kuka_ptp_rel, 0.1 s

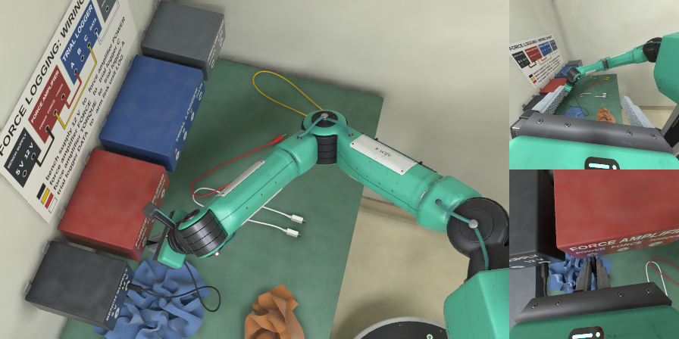R joints 55 51 -49 103 -141 89 60, 690 -374 1045, 54 -23 -81, -39 -92 0, 11. L joints 60 25 -20 103 -64 84 -49, 525 73 1347, -21 -95 -24, -90 28 -33, 110. Torso joints 704. Camera 523 45 2266, -5 -42 -90, -99 12 0

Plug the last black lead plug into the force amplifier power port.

R: PTP_REL {A1 0.11, A2 -0.16, A3 -0.04, A4 -0.53, A5 -0.03, A6 -0.24, A7 -0.28}
R: GRIP(0.0)
L: PTP_REL {A1 0.00, A2 -0.01, A3 0.00, A4 -0.05, A5 0.00, A6 0.02, A7 -0.04}
